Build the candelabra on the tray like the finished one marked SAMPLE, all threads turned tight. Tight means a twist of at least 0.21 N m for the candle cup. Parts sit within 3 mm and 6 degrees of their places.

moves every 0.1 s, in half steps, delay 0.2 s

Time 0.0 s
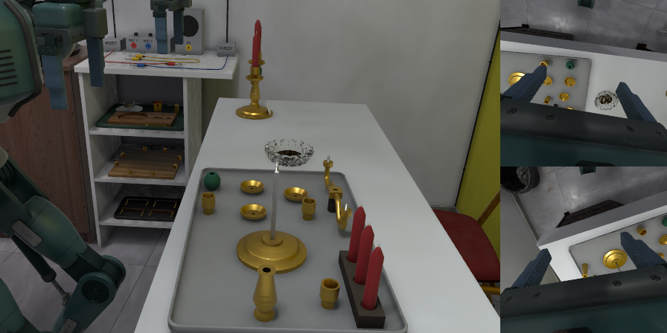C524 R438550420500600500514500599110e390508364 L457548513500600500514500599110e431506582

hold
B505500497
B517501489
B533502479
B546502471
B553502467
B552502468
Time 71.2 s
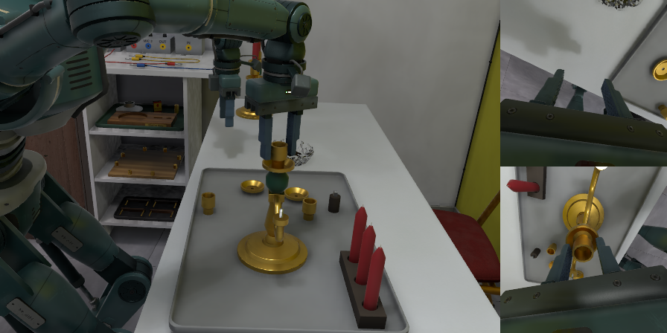C524 R513579436500600500422500437038e462513382 L486601545500600500525500403060e439528601

R500500500500390498500
R500500500500390498500
R500500500500388500500e502510496
R500500500500388500500
R500500500500390500500
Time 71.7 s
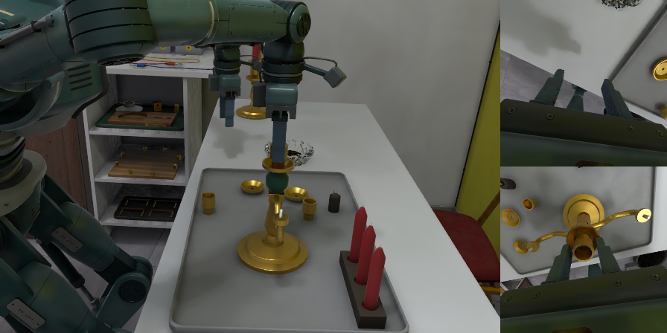C524 R513579436500600500515500401038e462516380 L486601545500600500525500403060e439528601

R500502498500390500500
R502500498500388500500e502508498
R500500500498388500500
R500500502498390498500
R500500500500390500500
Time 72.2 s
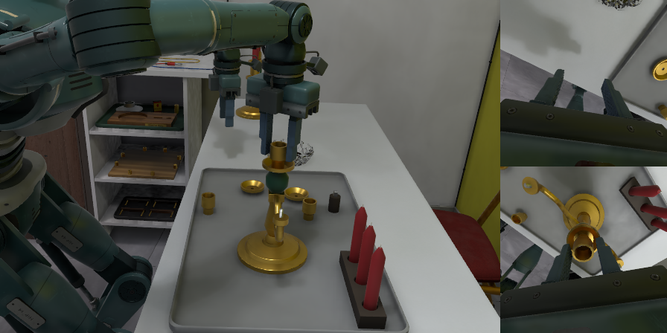C524 R513579436500600500593500463038e463519379 L486601545500600500525500403060e439528601

R500500500500388500500e502510498
R500500500500390500500
R500500500500388500500
R500500500500390500500e502508498
R500500500500390500500
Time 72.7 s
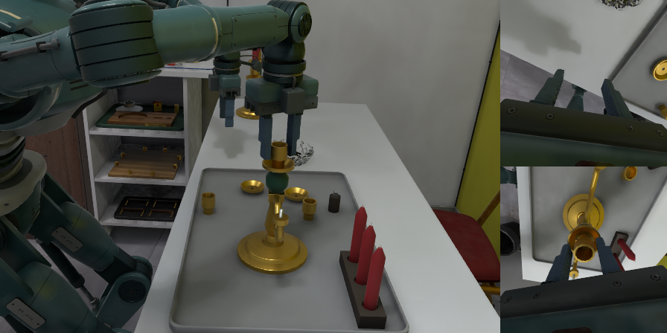C524 R513579436500600500579500562038e464523379 L486601545500600500525500403060e439528601

R500500500500390500500
R500502498500388500500e502508500
R500500500500388498500
R500500500500390498500
R500500500498398500500
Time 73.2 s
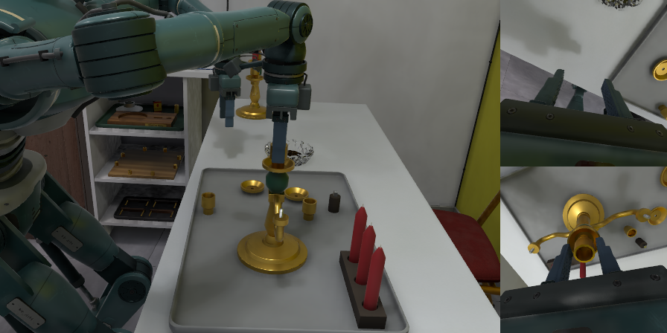C524 R513579436500600501486499599038e464525378 L486601545500600500525500403060e439528601

R500500500498436500500
R500500500500476500500
hold
hold
hold
